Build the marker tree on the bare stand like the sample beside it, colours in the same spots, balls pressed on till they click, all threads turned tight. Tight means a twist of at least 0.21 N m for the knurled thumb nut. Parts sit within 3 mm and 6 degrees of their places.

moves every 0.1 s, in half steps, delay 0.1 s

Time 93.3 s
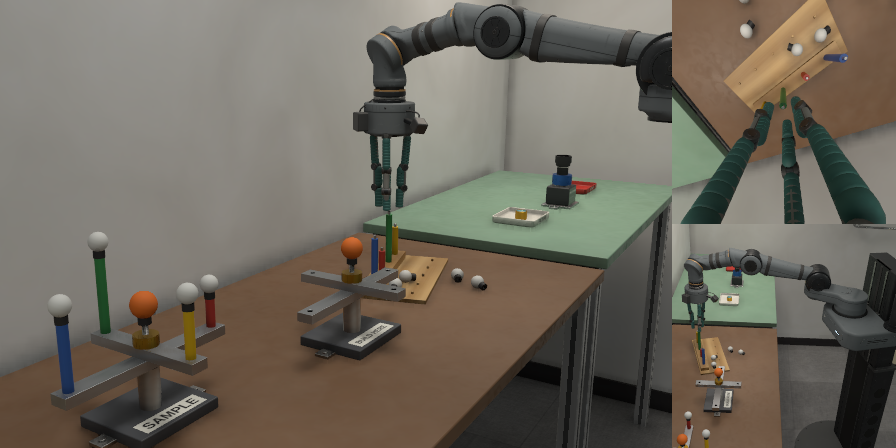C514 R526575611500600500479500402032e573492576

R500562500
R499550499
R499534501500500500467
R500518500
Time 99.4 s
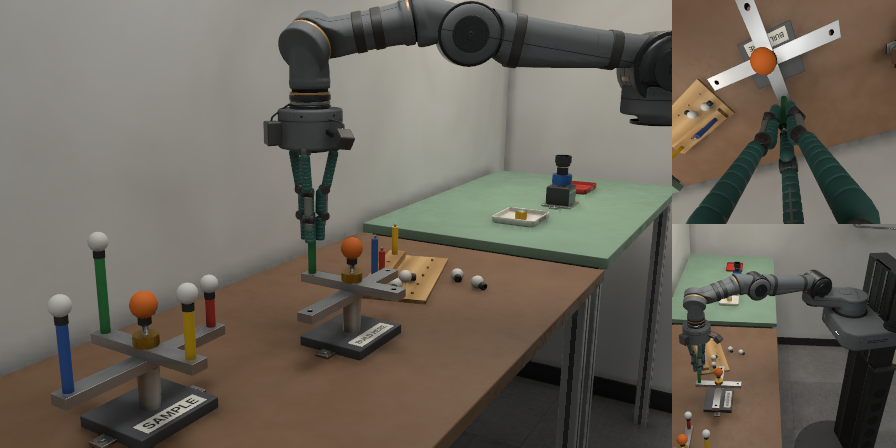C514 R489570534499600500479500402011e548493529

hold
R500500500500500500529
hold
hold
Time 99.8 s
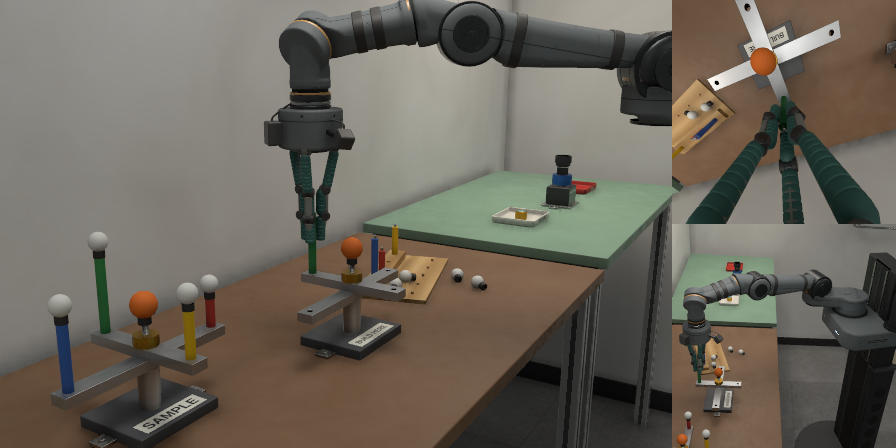C514 R489570534499600500479500402017e548493529

hold
hold
hold
hold
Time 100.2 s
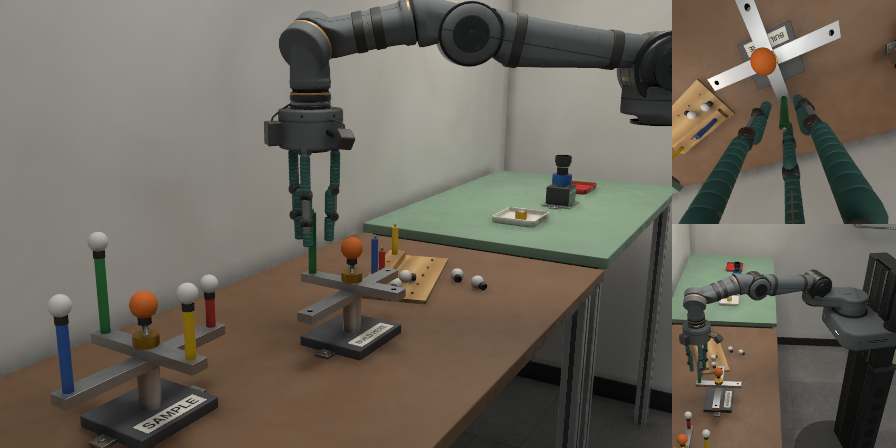C514 R489570534499600500479500402040e548493529

hold
hold
hold
hold
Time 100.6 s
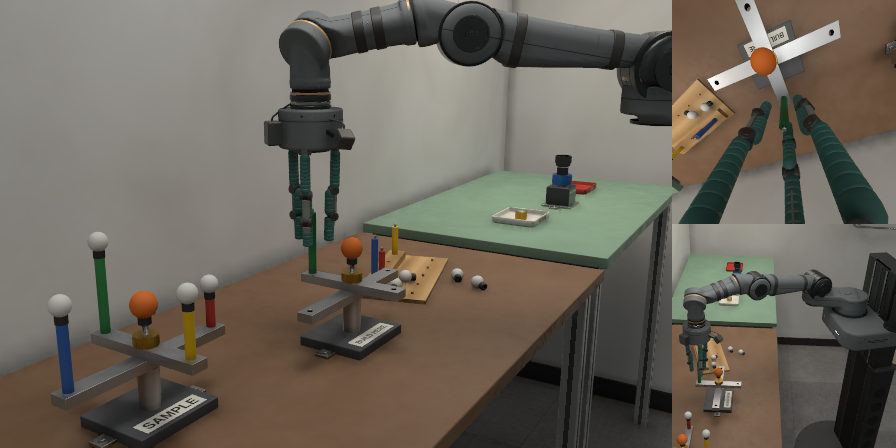C514 R489570534499600500479500402040e548493529

R501482501
R501464501
R500454500
R500450500
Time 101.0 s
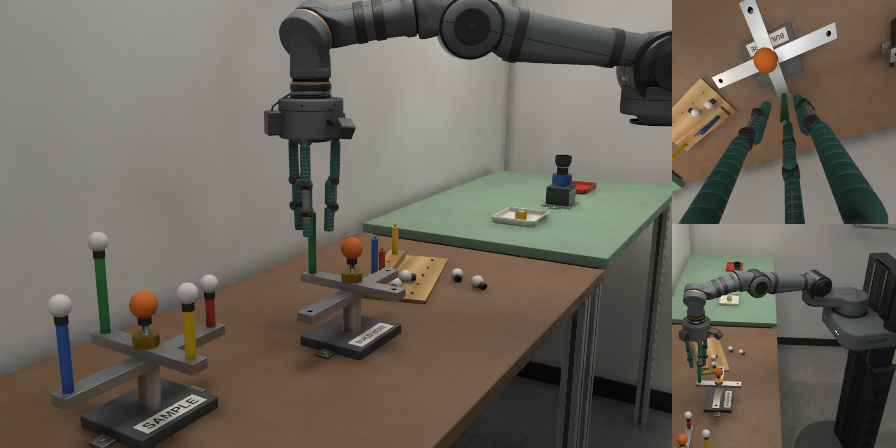C514 R489565534499600500479500402040e549491529

R500446497
R504444502500502500500
R514452512500518500500
R530466527500536497500
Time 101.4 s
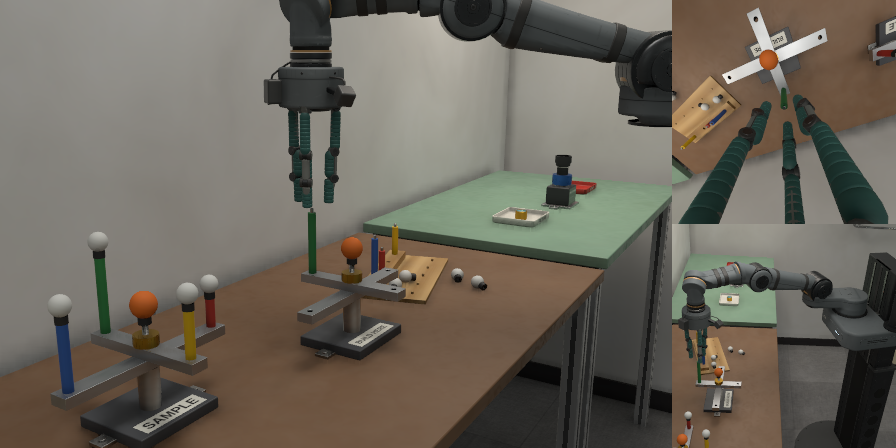C514 R490553534499600500477500403040e549484528

R548490543499554499500e542474546
R561510555499568499500e563480559
R570524561499576499500e570492561
R567530558500576500500
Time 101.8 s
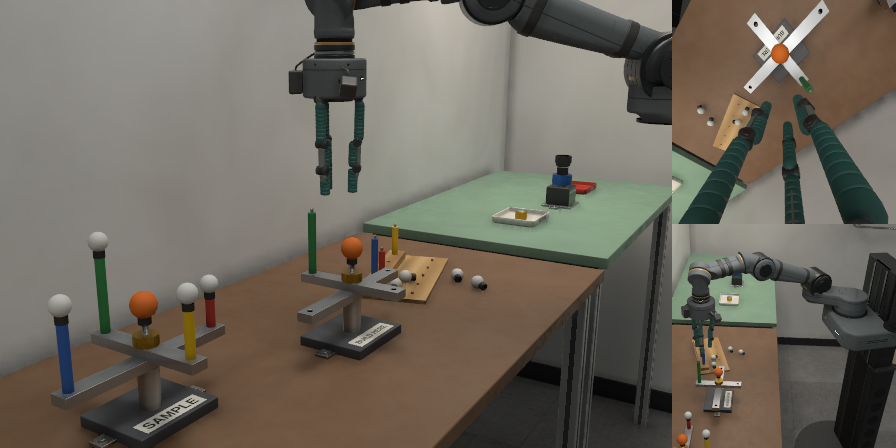C514 R502553546499600500432499426040e561478539

R567536555499576499500
R563538554499576499500
R563540557499576499500
R564542555499578499500
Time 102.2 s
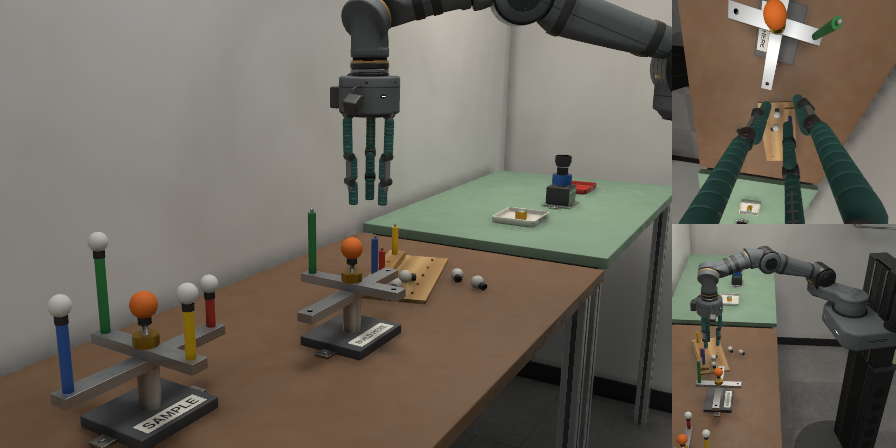C514 R516561558499600500403499475040e575479549

R563542554500576500500e554516535
R561542555501576499500e551520532
R561542555499576499500e548522535
R561544555499576499500
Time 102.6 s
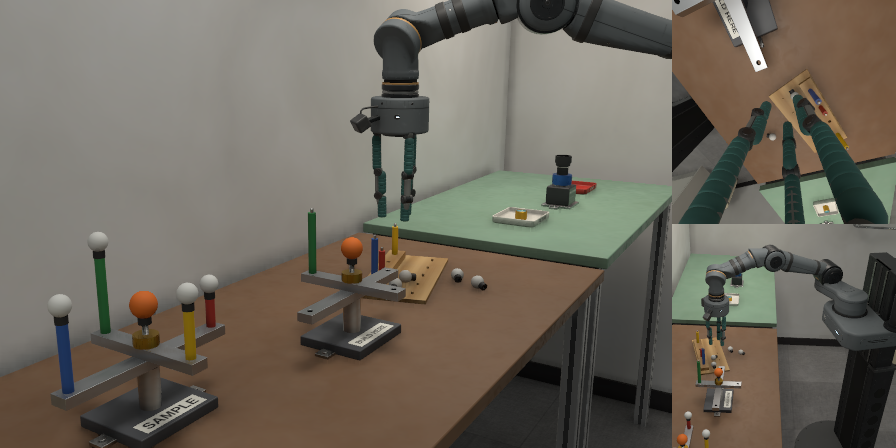C514 R528569568499600500403499525040e583482554

R561544555500576500500
R560546554500576500500
R560544554500576500500
R560544554501574499500
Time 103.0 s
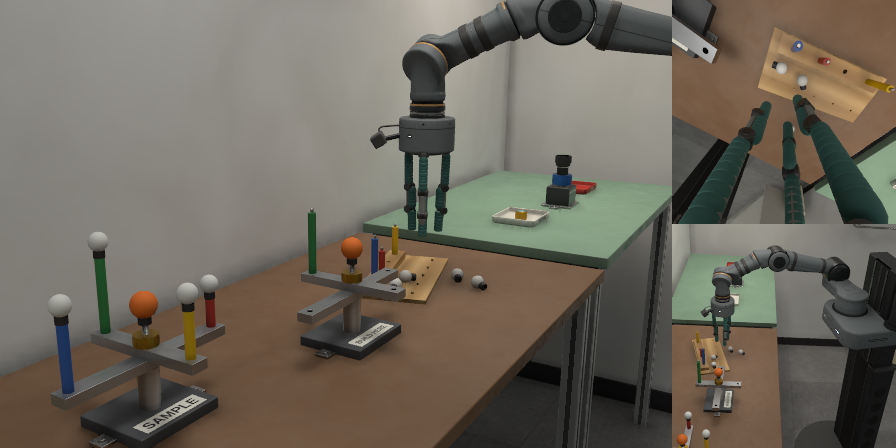C514 R542579580499600500433500574040e594486561

R561544555501574499500
R557542551500572500500e541530527
R552540545500566500500
R544536539499556499500
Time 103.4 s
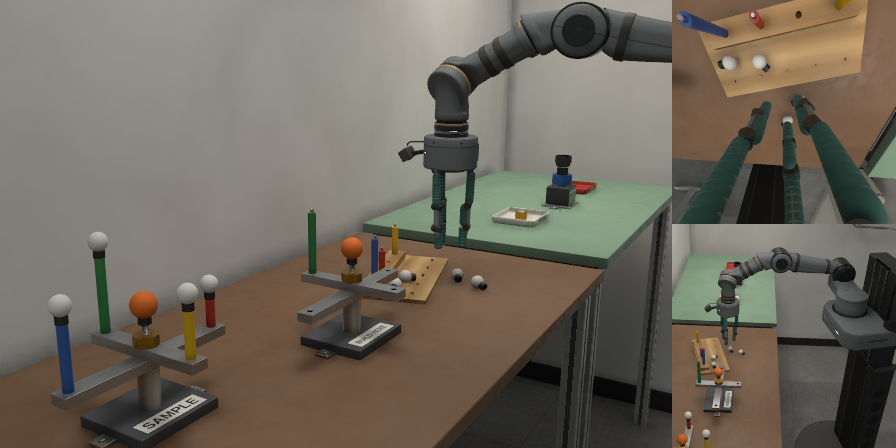C514 R555589592500600500482500598040e603492567

R526528525500538500500
R514530515501524499500
R504520504501512499500
R500512500
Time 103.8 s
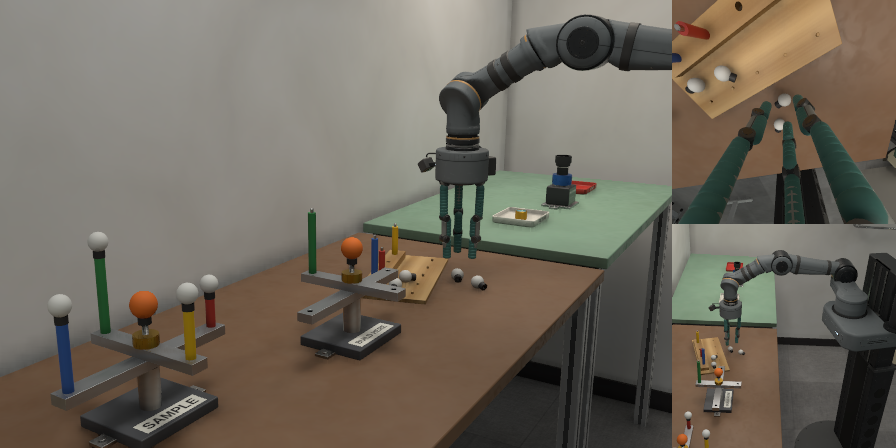C514 R560595597500600500508500600040e607496570

hold
hold
hold
R497516503500500500497
R497530506
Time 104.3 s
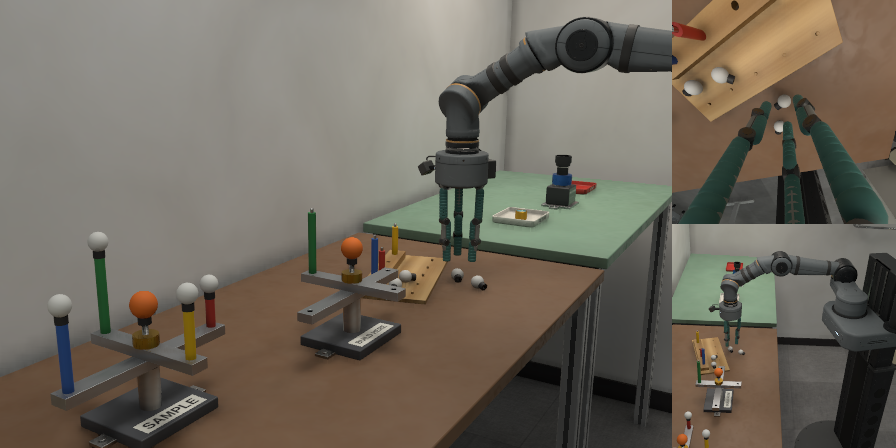C514 R560596597500600500509500600040e607497570

R498538504
R499534501
R500528500
R500518500499500501463
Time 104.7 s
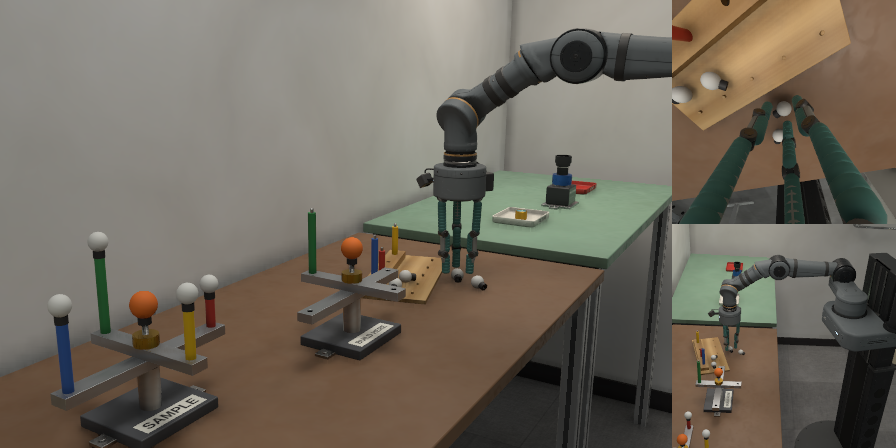C514 R559604597500600500509500600037e605503572

R500512500
hold
hold
hold
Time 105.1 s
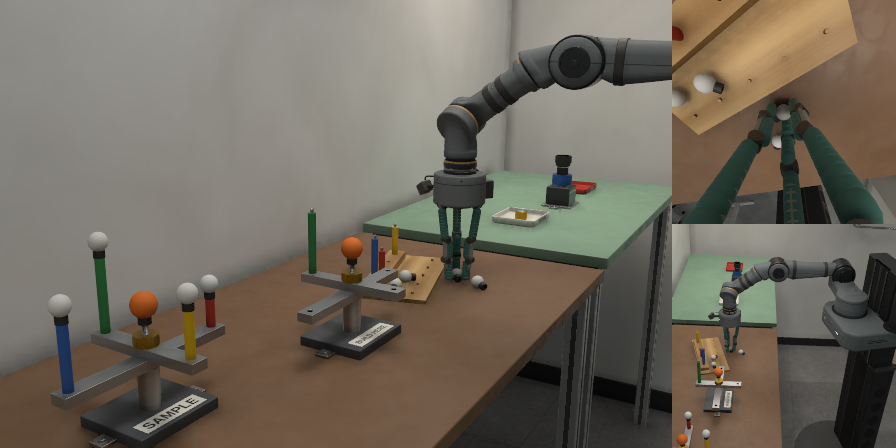C514 R559606597500600499509501600023e605504572

hold
hold
hold
hold
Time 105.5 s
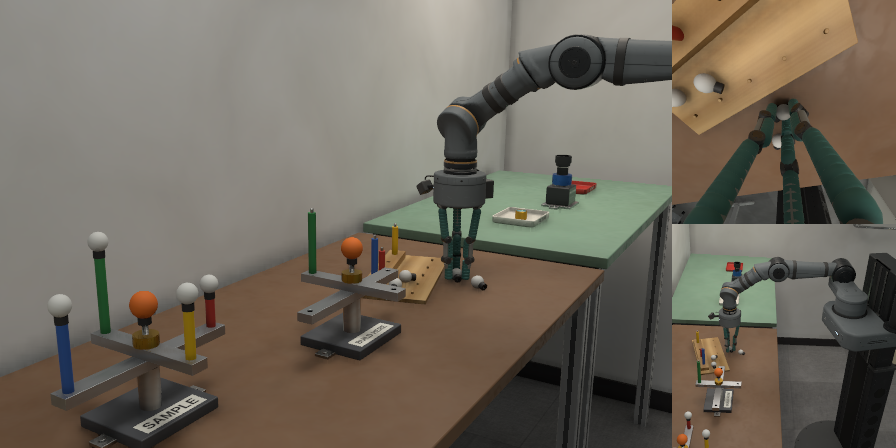C514 R559606597500600499509501600022e605504572

hold
hold
R496478496497488506500e511490500
R488454490491474511500e518478502
R470438473485458519500
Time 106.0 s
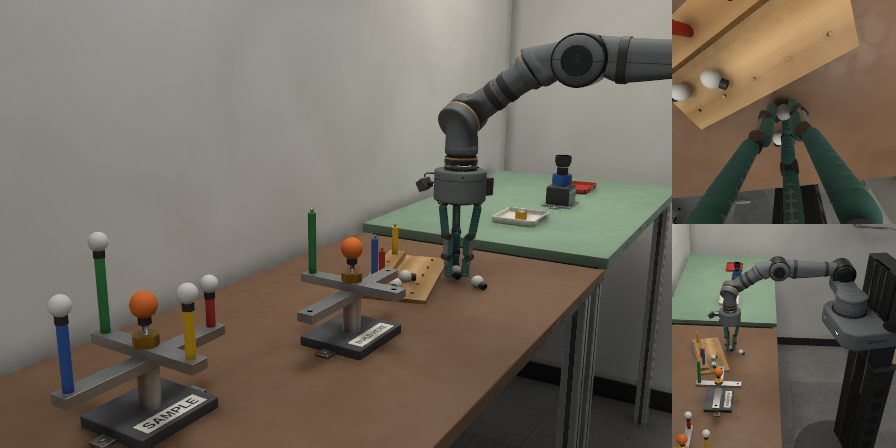C514 R558601596496600497499503600022e607502572

R450432457480444526500
R434430446480436535500
R430432442481432539500
R429436440485434543500
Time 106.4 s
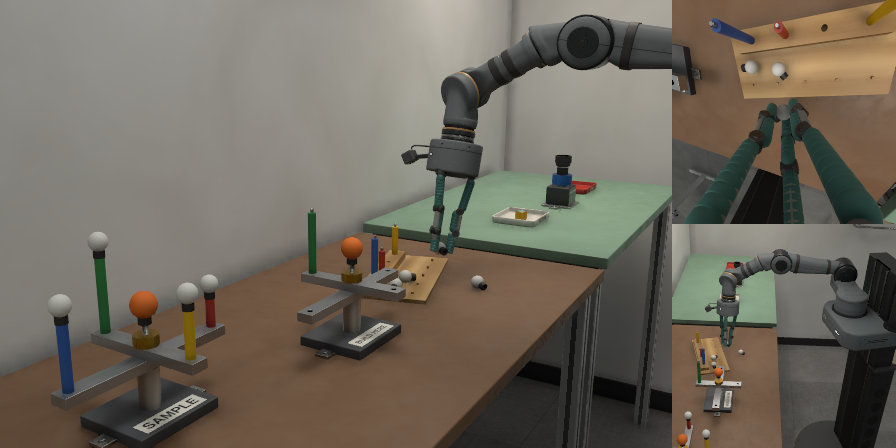C514 R547589587482596481459510591022e608496573

R425436439487436548500
R425436436491438552500e498514504
R425436436493440555500e494522503
R425436436496442558500e491528502
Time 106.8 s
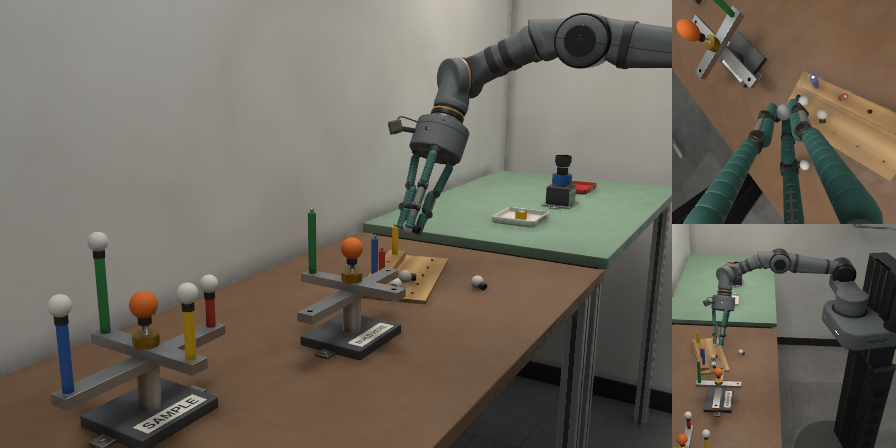C514 R532575574464584460421494560022e607496573

R425440439499446561500
R425442439501450564500
R423442437505454568500
R425442436507458570500
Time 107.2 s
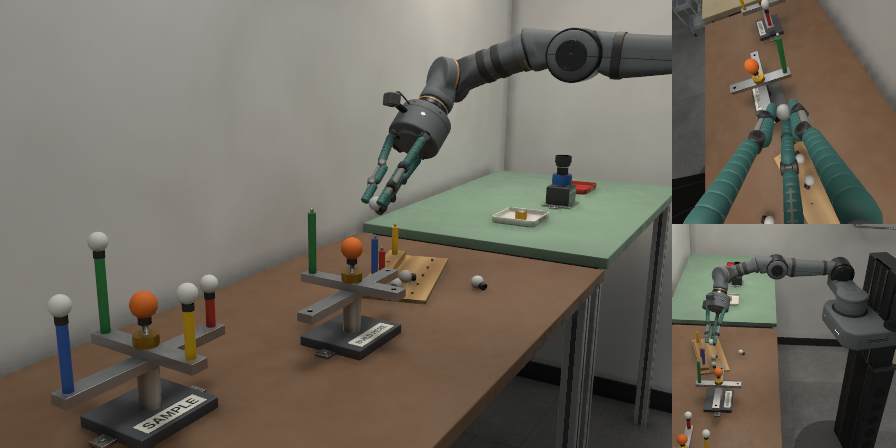C514 R515561560449565443414455525022e604502573

R425446436508464571500
R422452436510468573500
R423458437511474571500e465548483
R433472445511482563500e463536483
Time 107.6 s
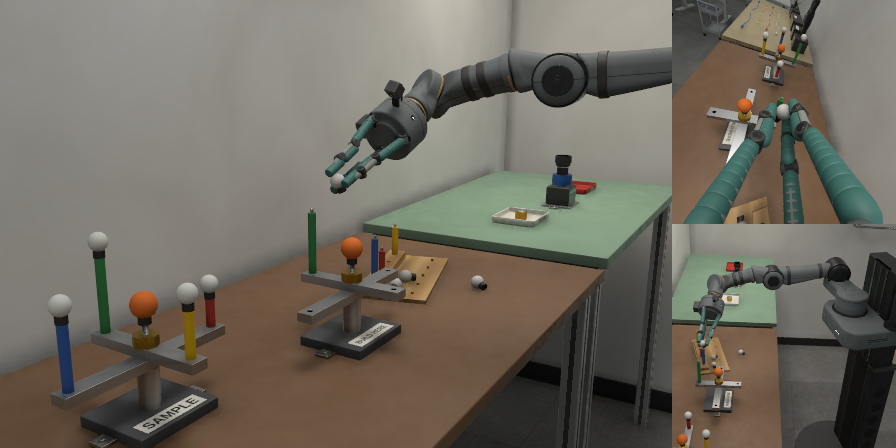C514 R499550546439539431446416500022e597512571

R443486452510486556500e464528484
R460502469508492541500e469526490
R477520483505496526500e485532492
R490520495502500514500
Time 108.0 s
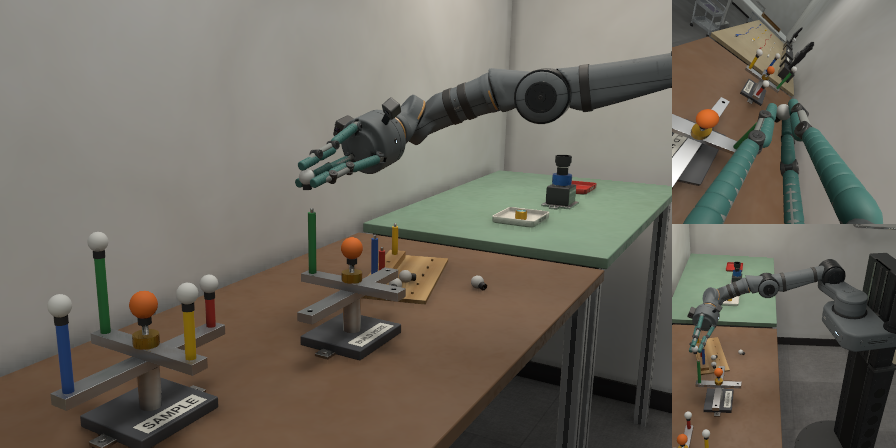C514 R488548537435521427479403490022e589519568

R497518497501500504500
hold
R500504497
R500502500
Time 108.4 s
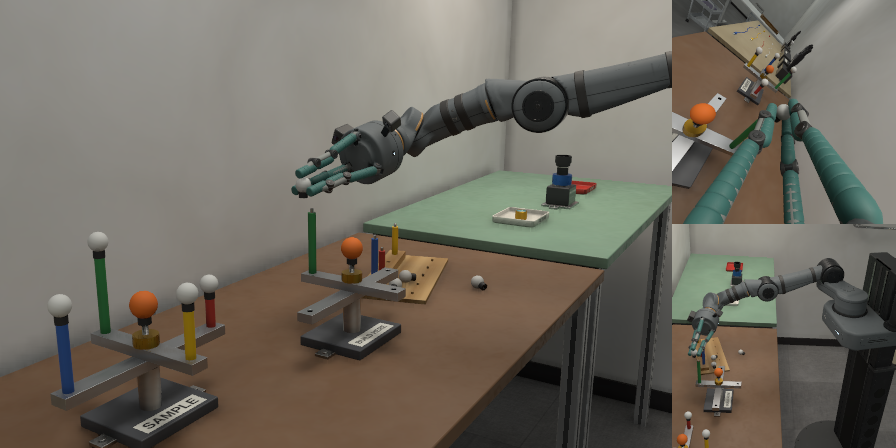C514 R487551536435519427483402489022e588522568

hold
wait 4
R501502499
R504504499
R507506496
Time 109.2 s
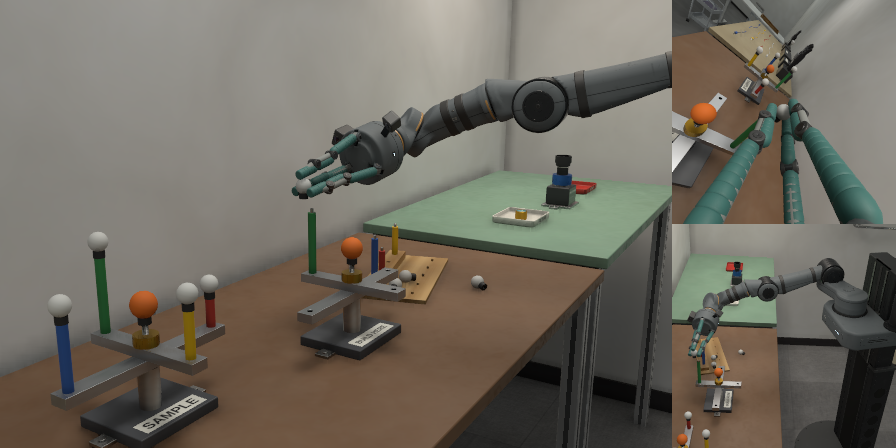C514 R487551536435520427483402489022e588522568

R507508496
R507508496
R509508498
R507508496
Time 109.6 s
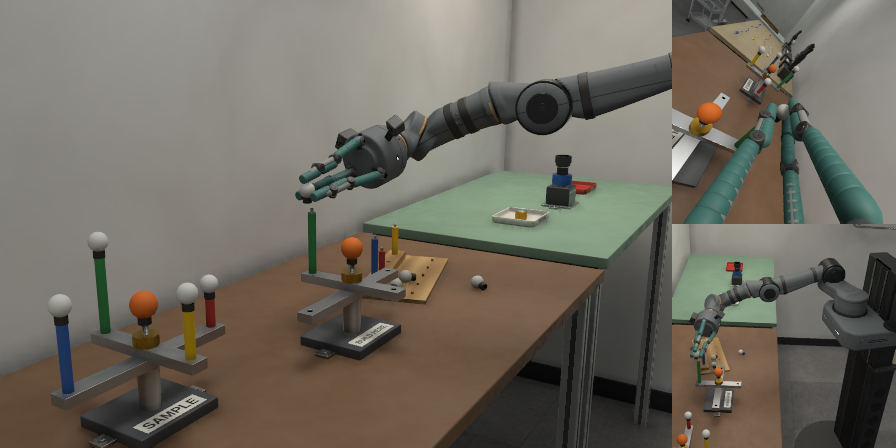C514 R489553535435520427483402489022e590523567

R507506496
R506508497
R504510499
R501512499
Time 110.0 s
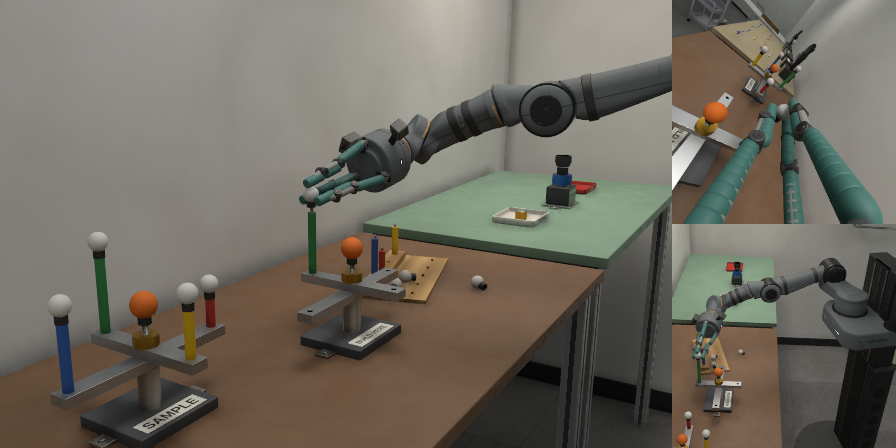C514 R490554535435520427483402489022e591524567

R497510500
R497510500
R500510500
R501516501
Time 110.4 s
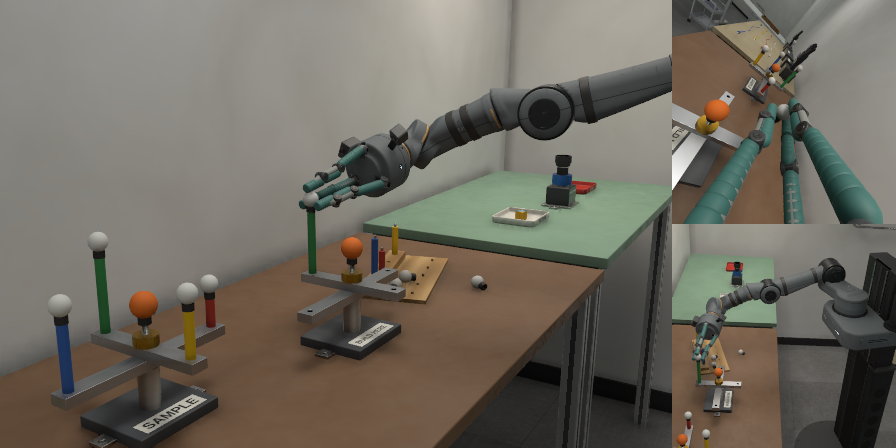C514 R490556535435519427483402489022e591525567

R500520500
R500524500501500499500
R500528500
R500530500
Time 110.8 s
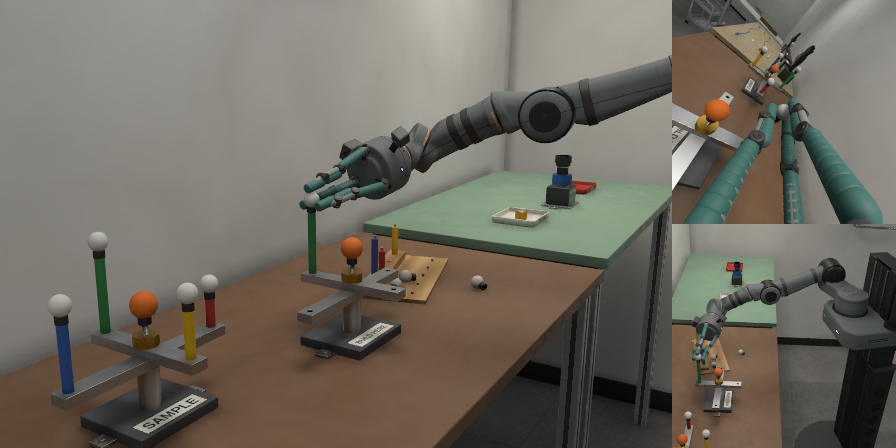C514 R491556535434517427485402491022e591527567

hold
hold
R497516500
R497506500504500496522
R499502499
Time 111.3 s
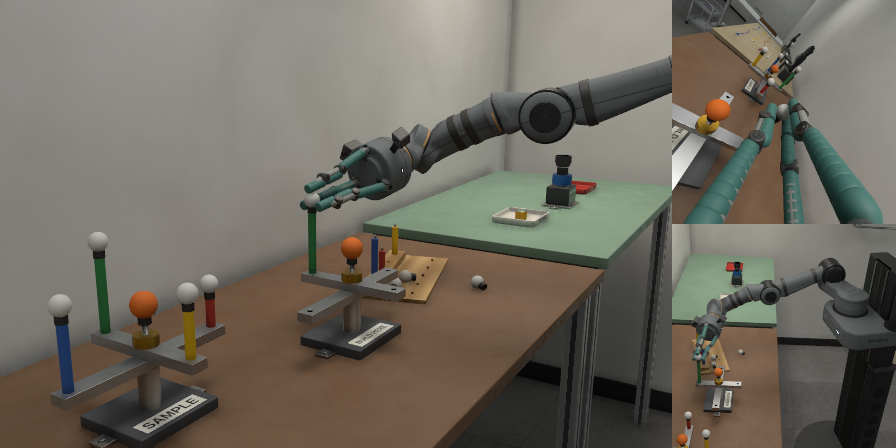C514 R491556535434517427485402491022e591527567

hold
hold
R500498503
hold
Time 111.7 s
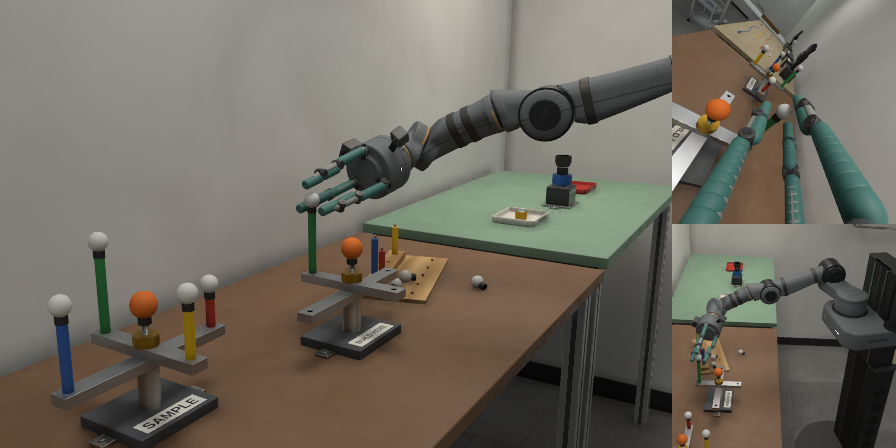C514 R490556535435519427484402489044e591526567

hold
hold
hold
R507486507
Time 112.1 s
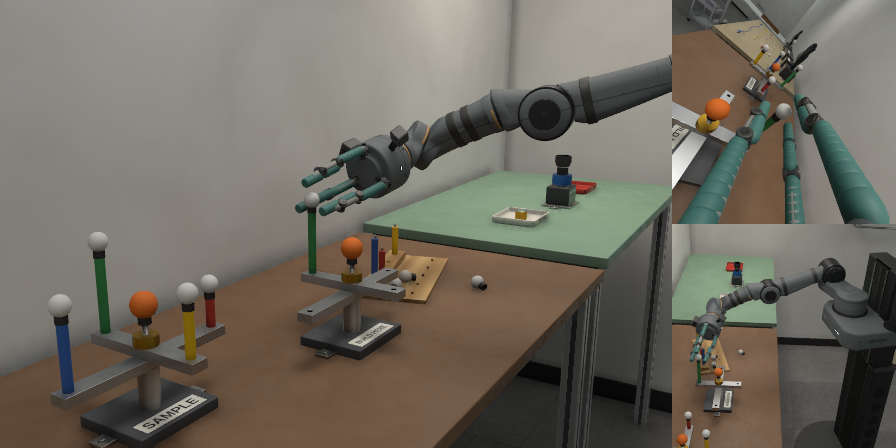C514 R490556535435519427484402489044e591526567

R515472516501500499500
R523466528516498496500
R528474534531494493488
R534492552549490488500
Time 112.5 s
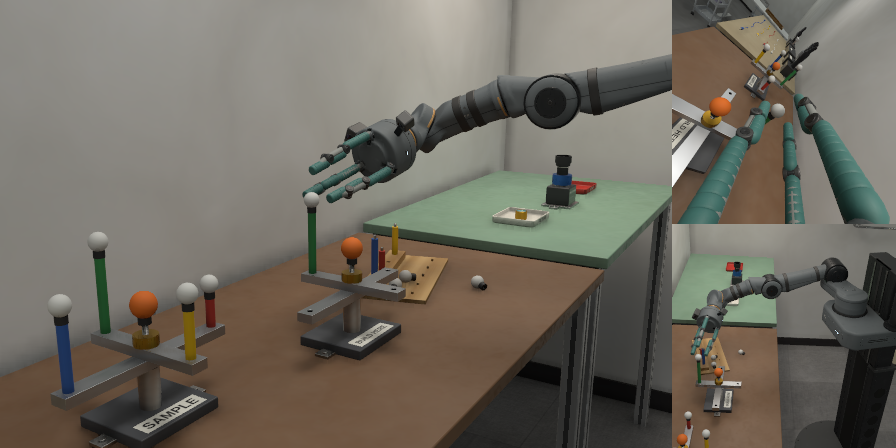C514 R495550541436529429481404478044e595517569

R542514570563486483500
R546532583570480479500
R544542584572474478500
R542548581569470475500
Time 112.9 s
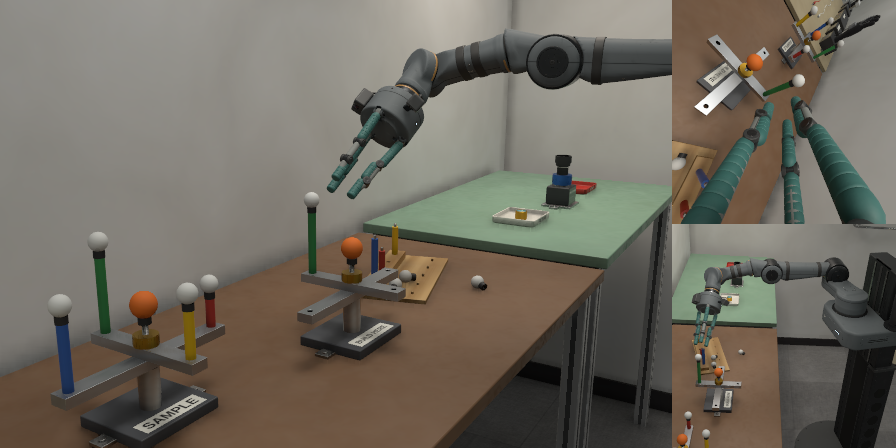C514 R503554555449564443476425438032e594504571

R542552578568468470500
R543554580565466467500e444468481
R542554578561466466500e442480475
R537552567554468467500e443490471
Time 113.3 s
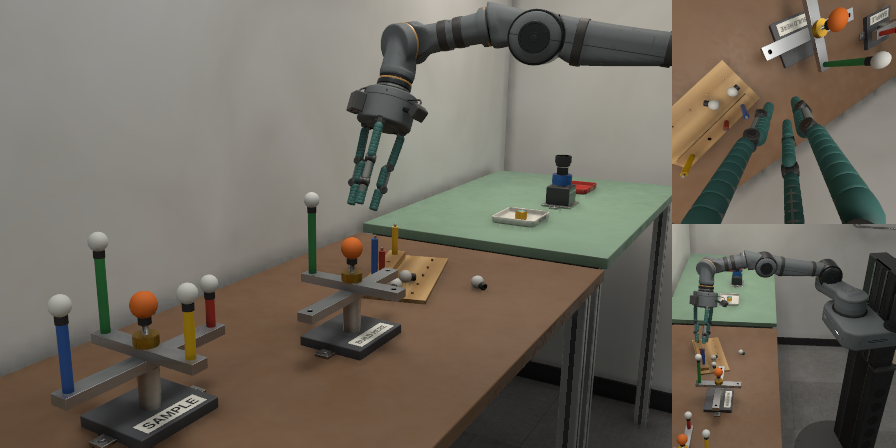C514 R512565572476593472484468407032e585494569

R530546554545470469500e448500469
R520540533532478476500e454510474
R509534516518486484500
R504524504509494492500
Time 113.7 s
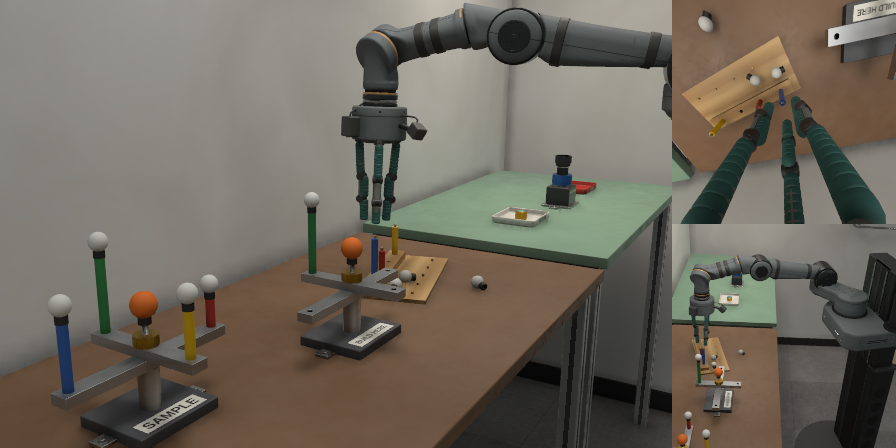C514 R518574582498600497499497400032e575494564

R501516501
hold
hold
hold
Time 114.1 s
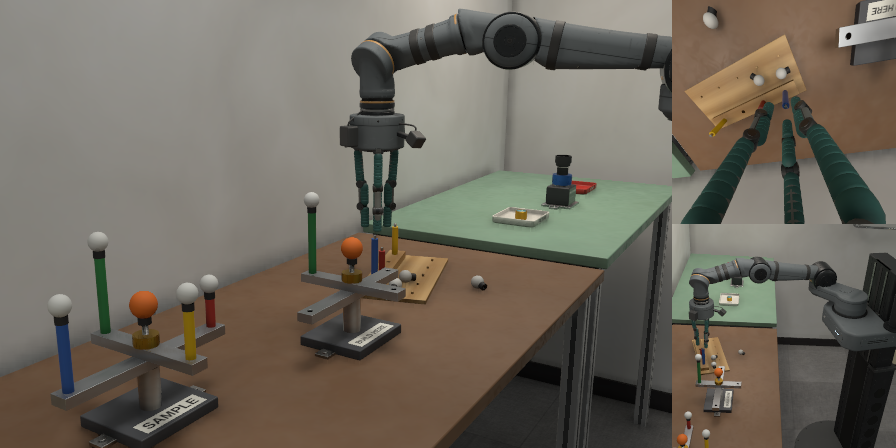C514 R518577583500600500500500400032e573496563

R499526499
R496550498
R496562498
R497562500
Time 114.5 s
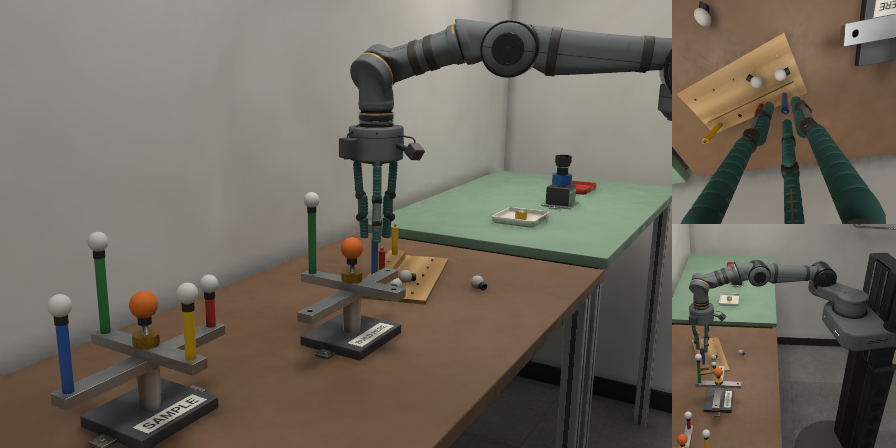C514 R518584582500600500500500400032e572499563

R500550500
R500534500501500501468
R500516500
R500506500
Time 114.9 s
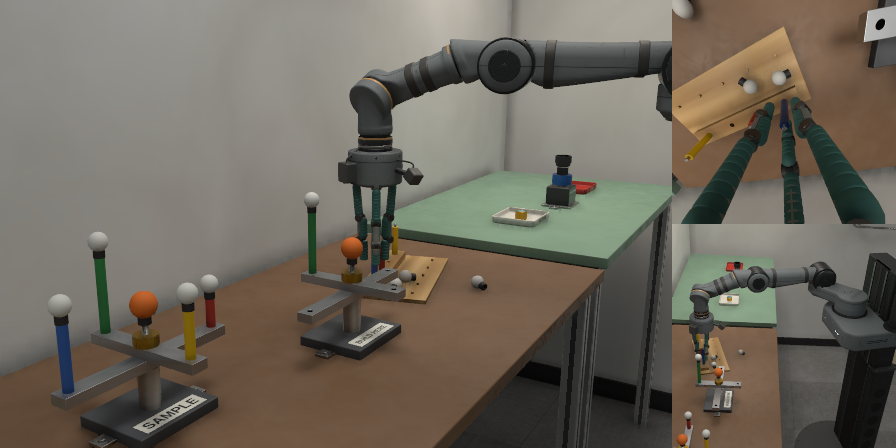C514 R518593582500600500500500400027e572506563

hold
hold
hold
R500482500e501496501
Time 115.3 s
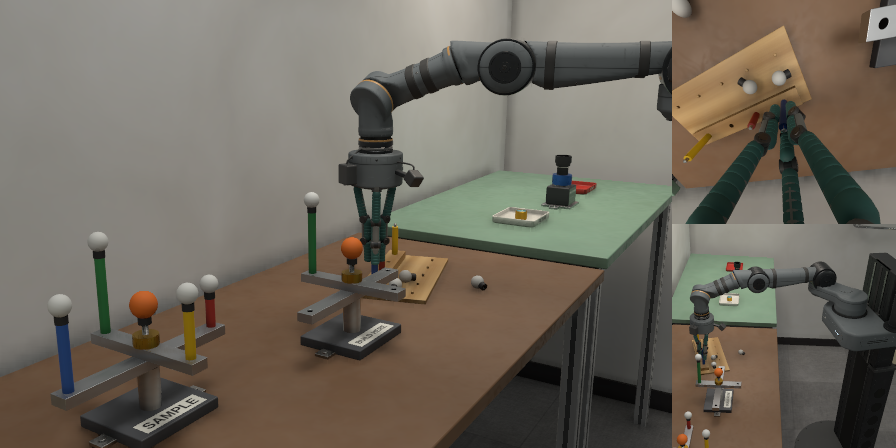C514 R517594582500600500500500400012e572506563

R501462499
R510450488
R521448473
R532446446
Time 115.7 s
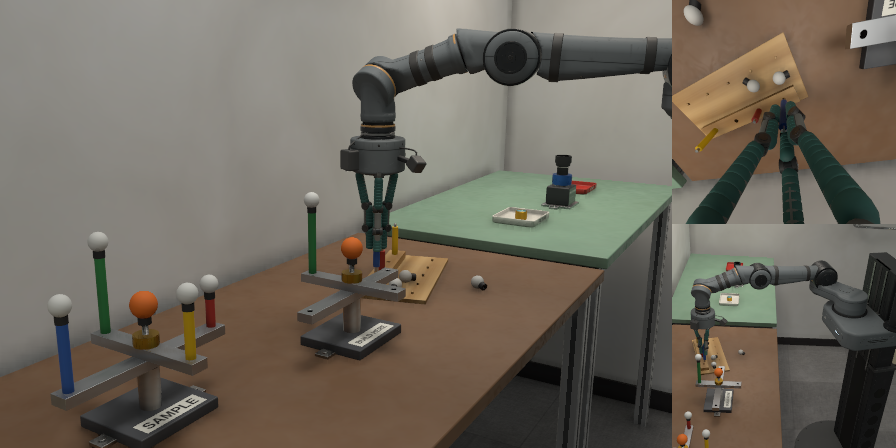C514 R519584580499600500500500400011e576500561

R540450422
R538458408
R531462401e529470449
R517466397e518476446
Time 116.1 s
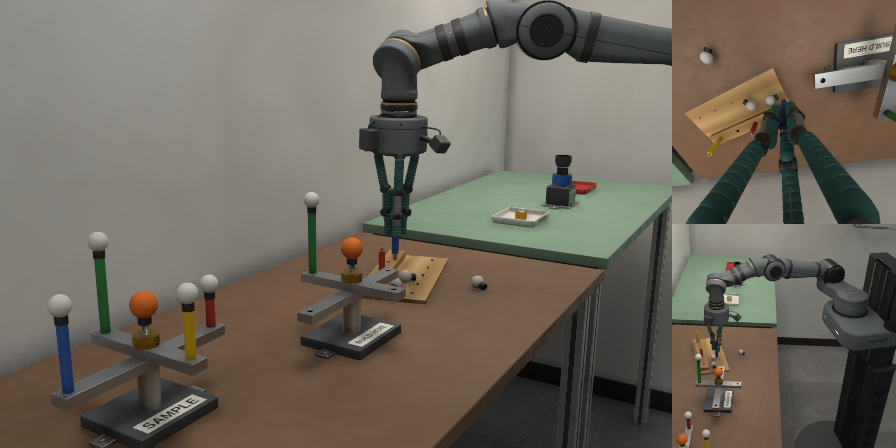C514 R526575564499600501500501400011e583492554

R507468396e508480444
R496470395
R486472396
R473474397
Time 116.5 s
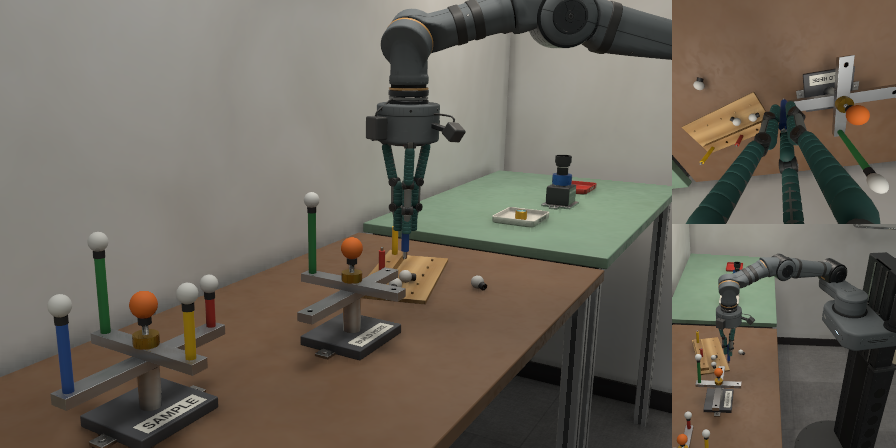C514 R527568541499600500500500400011e587487542

R463478401
R450482407
R440484411
R430490418e423516446
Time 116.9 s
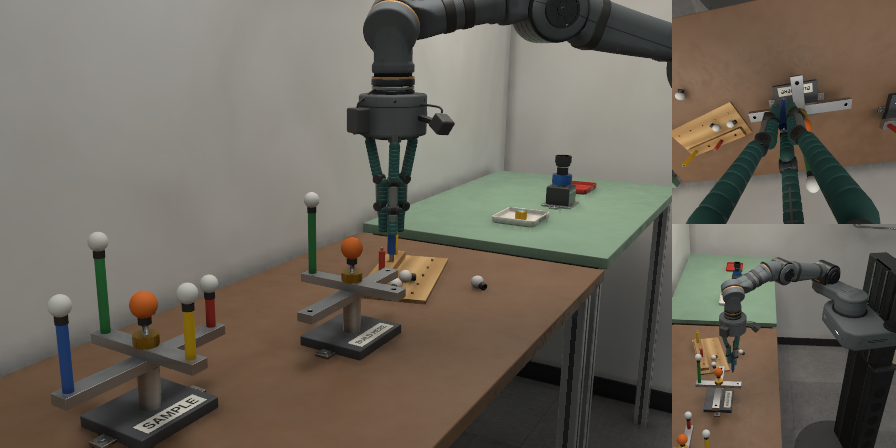C514 R518563520500600500500500400011e578485530

R421498426e420524446
R415508434e416526444
R413514444e419528444
R421524458
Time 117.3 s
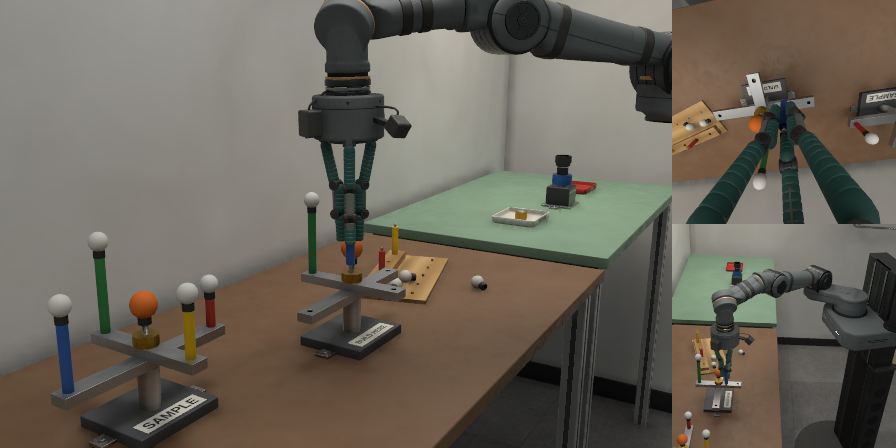C514 R499564503501600500500500400011e556491515

R435530473500498503500
R458532487
R478530496
R491524502
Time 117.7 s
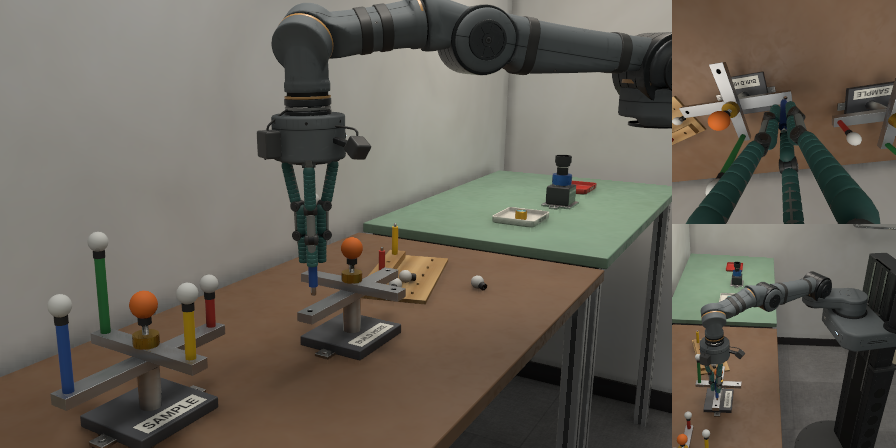C514 R489570499501600500500500400011e548496509

R497514503
R500508500
R500506500
R500502500
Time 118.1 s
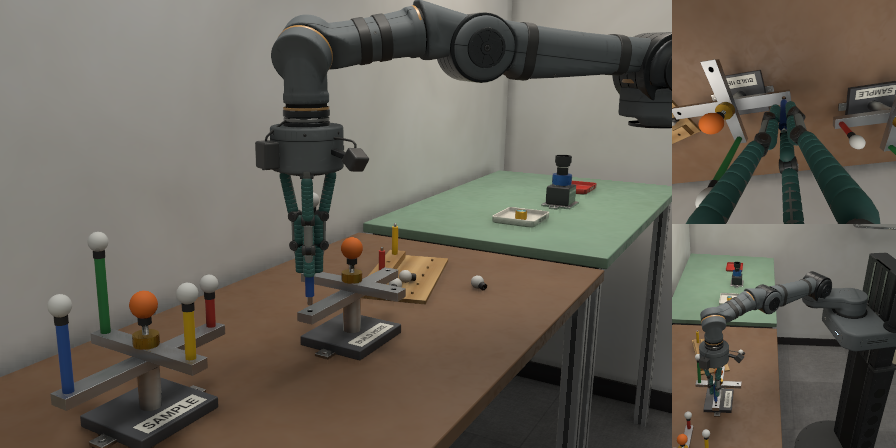C514 R489573499500600500501500400011e547498509

hold
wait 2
R500502500
R500504500
R500506500
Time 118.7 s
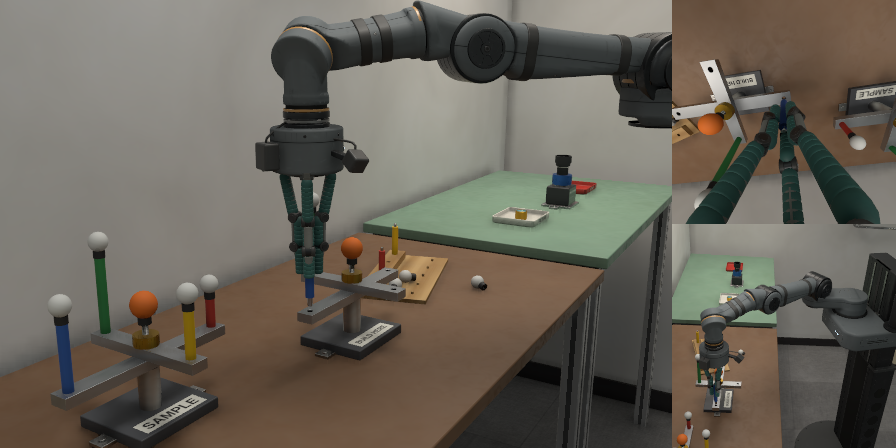C514 R489573499500600500501500400011e547499509

R499506501
R499508501
R500510500
R500510500
